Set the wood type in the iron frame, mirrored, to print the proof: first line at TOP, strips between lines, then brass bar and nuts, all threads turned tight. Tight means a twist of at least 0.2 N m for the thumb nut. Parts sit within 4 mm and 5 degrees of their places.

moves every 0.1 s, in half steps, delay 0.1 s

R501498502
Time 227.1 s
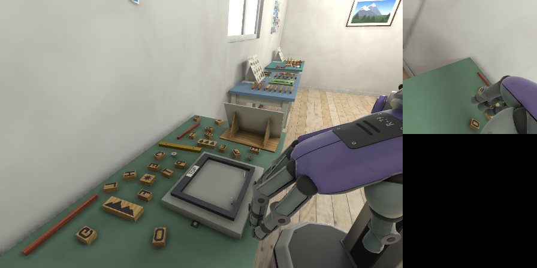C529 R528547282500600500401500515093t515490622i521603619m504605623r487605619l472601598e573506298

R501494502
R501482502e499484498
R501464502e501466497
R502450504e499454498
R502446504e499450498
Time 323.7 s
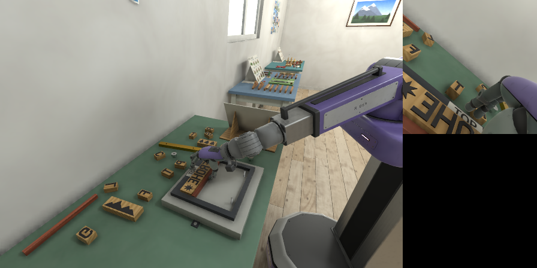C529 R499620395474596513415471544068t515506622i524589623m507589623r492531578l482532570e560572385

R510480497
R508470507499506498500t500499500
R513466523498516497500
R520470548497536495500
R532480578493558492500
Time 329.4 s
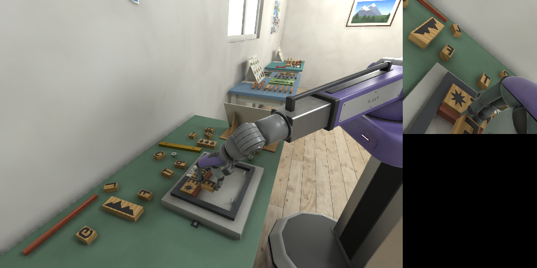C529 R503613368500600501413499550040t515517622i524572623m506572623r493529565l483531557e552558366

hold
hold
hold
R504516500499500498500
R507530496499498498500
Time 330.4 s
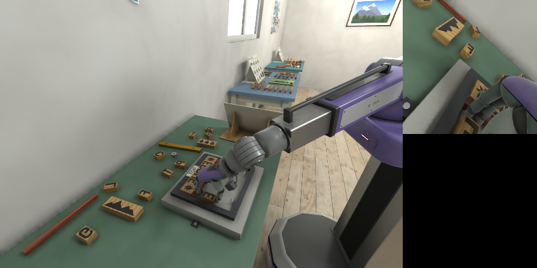C529 R503621365500600500411500546040t515517622i524572623m506572623r493529565l483531557e552565365

hold
hold
R501500502
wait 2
R501498502t500515497i499493499m500492497r499500498
R503496501t500505499i500498500m500497499r500500499
R501496502t500499500i500501500m500501500r501500500
Rr501500500
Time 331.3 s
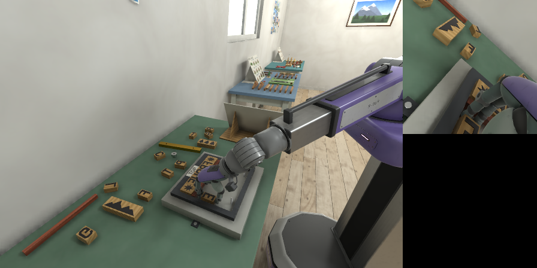C529 R504622365500600500411500546042t515515622i524573623m506572623r493529565l483531557e553565365

Ri500501500m500501500r499500500
R503498501t500499500i500501500m500501500r499500500
R504498500t500497500i500503500m500503500
R506496499t500494500i500507500m500508500r500500503l500500502
R504488500t500497500i500507500m500508500r499501506l499500508
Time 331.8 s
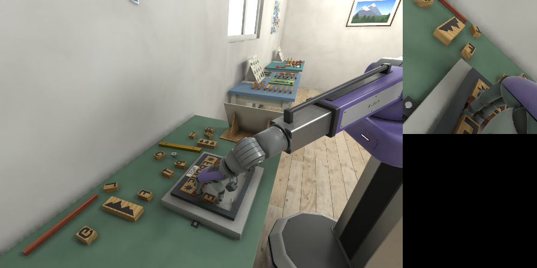C529 R504621365500600500411500546050t515512622i524576623m506576623r493528566l483531557e553565365

R503476501500498500500t500500499l499500506
R495466498500490500500t500503500l499502509
R483462494500478500500i500501500r500501503
R461468487500454500500i500501500r500501503l500501506
R442478482499432498500r500501503
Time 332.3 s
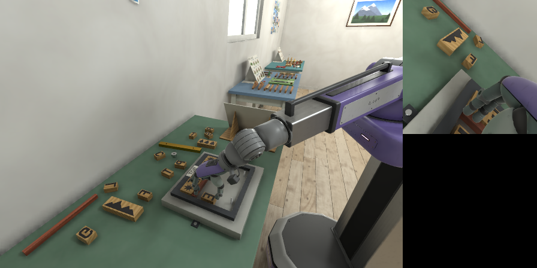C529 R500614363501600501405500530054t515513622i524581623m506582623r492530574l482532567e551559367

R428488478497418499500r499501503l500501503
R423494477498412501500r499501503
R420496476497410502500
R420498476497410502500l501500501
R423500477497412502500
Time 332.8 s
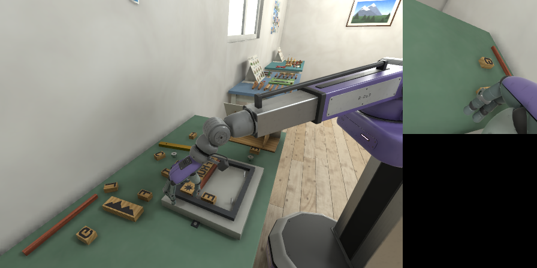C529 R481613356501600501411502455054t515513622i524582623m506582623r491531578l481532570e527558377

R427502476497416502500
R439506481496428500500
R453508485497442499500
R469514490497462499500
R480516493498476501500
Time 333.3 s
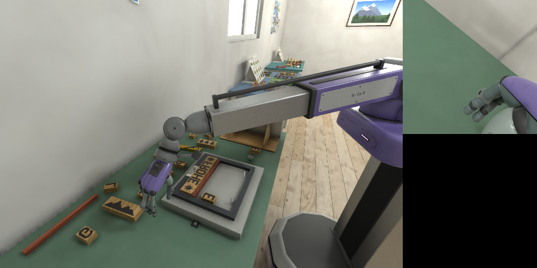C529 R467615352500600501448501415054t515513622i524582623m506582623r491532579l482532571e504560381

R492512498498488501500
hold
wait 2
R501498502
hold
B506503500
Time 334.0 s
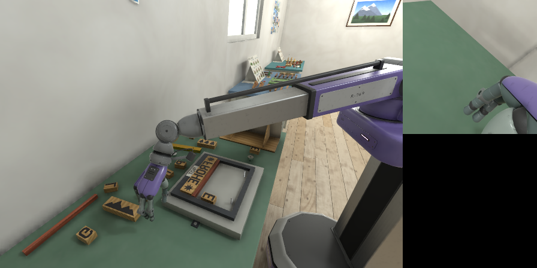C529 R465617351500600500454500411054t515513622i524582623m506582623r491532579l482532571e499563382

B517507500
B530512500
B540516501
B548520501
B552522501
